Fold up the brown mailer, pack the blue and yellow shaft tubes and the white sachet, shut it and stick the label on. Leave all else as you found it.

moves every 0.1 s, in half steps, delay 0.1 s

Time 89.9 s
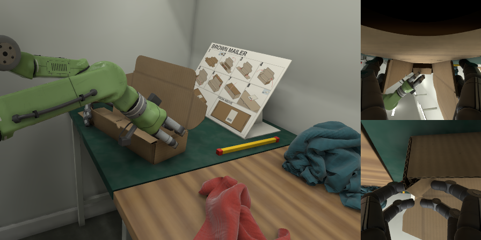C523 R504580404556567549432503573026t518480630i518522629m482504628r482483629e420540314 L451588454562545435572500569126t518579644i518422644m482422644r482577644e378538429

Rt500507498i500492498m500494498r500506498 Lr500501500
Ri500494500r500505500
Rt500506499m500495499r500506499
Rt500507498i500494499m500493498r500507498
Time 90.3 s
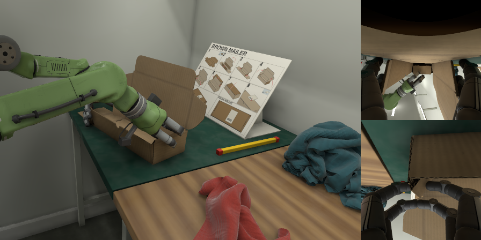C523 R504580404556567549432503573015t518484629i518516628m482500627r482487628e420540314 L451588454562545435572500569126t518579644i518422644m482422644r482579644e378538429

Rt500507497i500493498m500493497r500508497 Lm500501501
Rt500508496i500492497m500492495r500508496
Ri500491496m500491494r500510495 Lr500498501
Rt501510494i500489494m500489492r500512493
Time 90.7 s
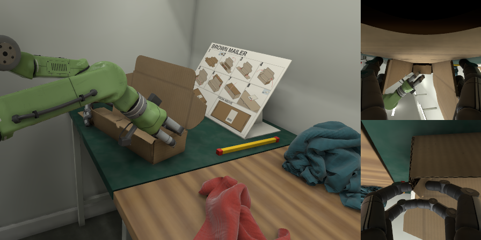C523 R504580404556567549432503573013t518486630i518515629m482499628r482488628e420540314 L451588454562545435572500569126t518579644i518422644m482421644r482579644e378538429

Rt501508496i500491496m500491494r500510495
R498502498500500496500t500506496i500493497m500492495r500508496
R498504500498500490500t500505497i500495498m500494496r500506497
R496506500495500484500t500504497i500497499m500496497r500504498
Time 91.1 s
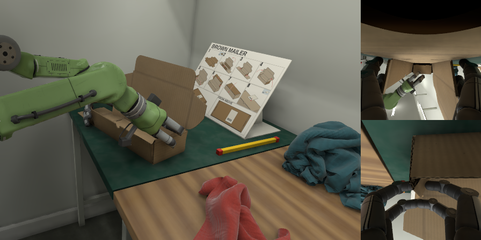C523 R504579404557566549431505573013t518486630i518515629m482499628r482488628e420540314 L451588454562545435572500569126t518579644i518422644m482421644r482579644e378538429

R496508500493500482500t500503498i500499500m500497498r500503499
R496512500489500482500t500503498i500501501m500498499r500502499
R496516500487500484500t500502499i500501502m500499500r500501500
R496518500484502487500i500501502
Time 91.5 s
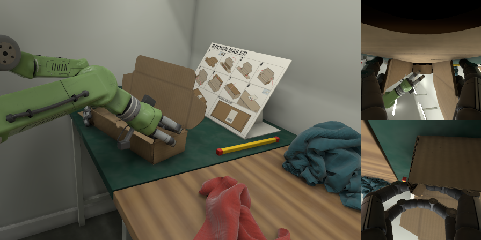C523 R504580404565561546433518572015t519485629i518516628m482500628r482487629e420540312 L451588453562545435572500569126t518579644i518422644m482422644r482579644e379538429

R498518500486502492500r500501500
R498518498488502496500m500499500r500501500
R500518496488502500500t500503499m500500499 Lr500498501
R502524496488504504500m500500499r500501500
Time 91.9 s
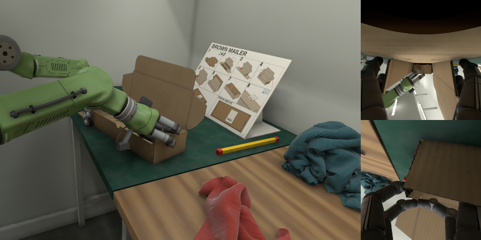C523 R504581405569561540435528570019t519484630i518518630m482500629r482486629e422540313 L451588453562544435572500569126t518579644i518422644m482422644r482579644e379538429

R502528496490504506500m500500499 Lr500497500
R500532494t500502499i500498499m500500501r500500501
R500534494t500502500
R500538494i500498500
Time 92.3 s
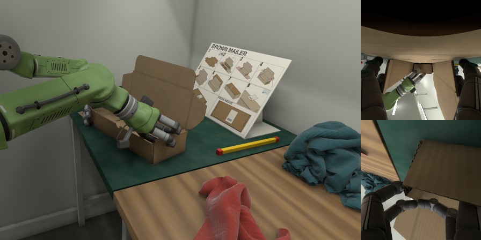C523 R504582405569563536435530570019t519484630i518518629m482501629r482486626e424541315 L451588453562544435573500569126t518579644i518422644m482422644r482578644e379537429

R500538492496500504500
Lr500499501
hold
Lr500499502
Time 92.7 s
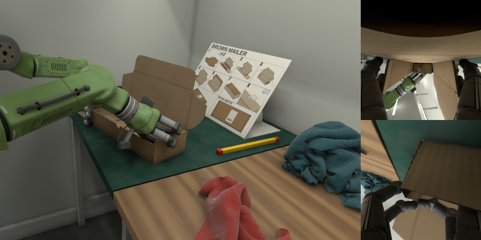C523 R504583405569563536435531570018t519484630i518517629m482501629r482486624e424541316 L451588453561544435573500569126t518579644i518422644m482422644r482578643e379537429

hold
hold
hold
Lr500497501
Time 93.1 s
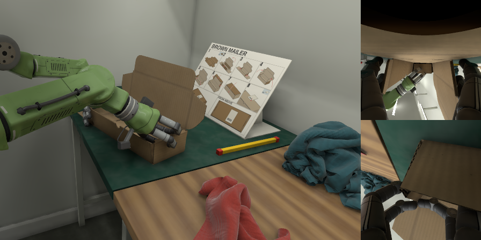C523 R504583405569563536435531570018t519483631i518517630m482501629r482486624e424541316 L451588453562544435573500569126t518579644i518422644m482422644r482579644e379538429

R496530490t500506497i500494497m500495496r500505503
R496522490502500506500t500511494i500487493m500488491r500512499 Lr500497501
R498516490t500516490i500480488m500482485r500518494
R498514490i500484490r500518494
R496512492500502502500t499516491i500485492m500479484r500518494
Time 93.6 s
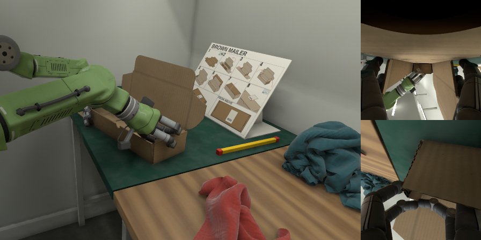C523 R504582405568563537435530570011t519485630i518512627m482501629r482487625e423541315 L451588453562545435572500569126t518579644i518422644m482422644r482578644e378538429

R496510492r500517494
Rt499515490
Ri500485491m500478482r500516492
Lm500500499
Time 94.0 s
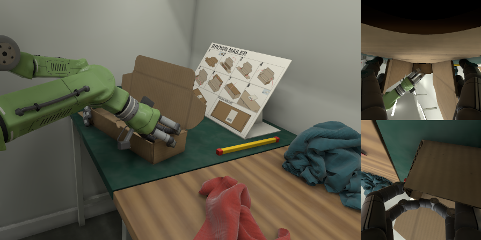C523 R504582405568563537435529570008t518486631i518511627m482502630r482490626e423541314 L451588454562545435572500569126t518579644i518422644m482422644r482578644e378538429

hold
hold
Lr500499500
Lm500500501
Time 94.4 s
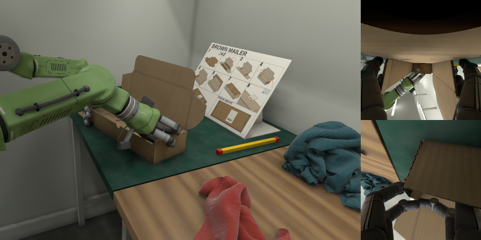C523 R504582405568563537435529570008t518486631i518510627m482502630r482490626e423541314 L451588454562545435572500569126t518579644i518422644m482422643r482578645e378538428

Lr500500501
Ri500486492m500479483r500515493 Lr500501500
R496516494498502502500t501512491i500490494m500482486r500512495
R496520496496502500500t501510493i500492496m500484489r500510497 Lm500502501
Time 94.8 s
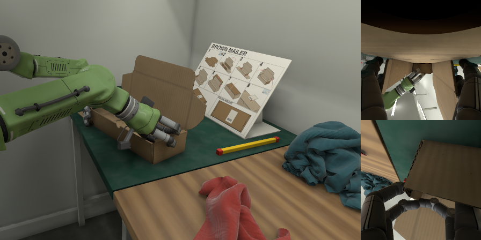C523 R504582405568563537435529570008t518486631i518510627m482502630r482490626e423541314 L451588454562544435572500569126t518579644i518422644m482420644r482579644e378538428

R496526494494502502500i500493496m500486490r500509497
R498530494t500509494i500495497m500487491r500508498
R498536494496502508500t499508494m500488492r500508499
R498540492494504508500t499508495i500496498m500489493r500507500
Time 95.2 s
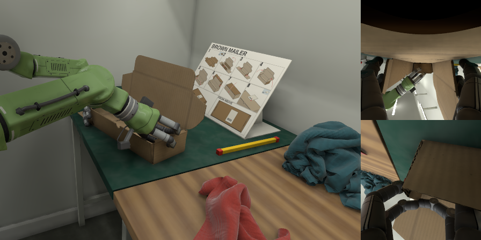C523 R504582405569563536435531569009t519486631i518510627m482501629r482489625e424541315 L451588453562544435572500569126t518579644i518422644m482421644r482579644e379538429

R498544492494504508500m500490494 Lr500498501
R498548492494504510500i500497499r500507501
R498550492
hold
